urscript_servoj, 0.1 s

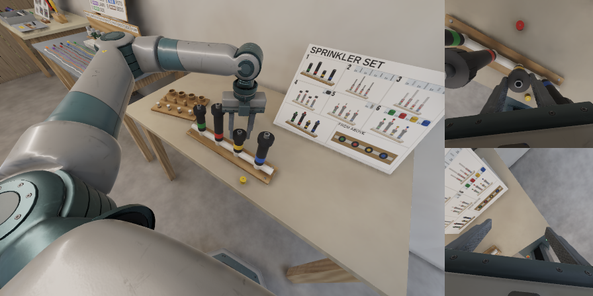R joints 142 40 -128 82 -53 96 -93, 603 -348 418, 0 0 -100, -83 -55 0, 128. L joints 94 42 -90 117 94 -91 102, 529 185 129, -1 0 -100, 45 -89 0, 51. Torso joints 646. Base. Camera 123 36 566, 56 31 -77, 48 -88 0
servoj([2.4845, 0.6925, -2.2370, 1.4225, -0.9266, 1.6758, -1.6262]) # right
rq_move(0) # right
servoj([1.6397, 0.7329, -1.5784, 2.0461, 1.6354, -1.5827, 1.7835]) # left
rq_move(154) # left
set_torso([0.646])
set_base([0.000, 0.000, 0.0000])

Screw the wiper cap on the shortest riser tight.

servoj([2.4841, 0.6914, -2.2368, 1.4204, -0.9264, 1.6765, -1.6273]) # right
servoj([1.6242, 0.7354, -1.5597, 2.0452, 1.6282, -1.5897, 1.2138]) # left
rq_move(167) # left
set_base([0.000, 0.000, -0.0002])
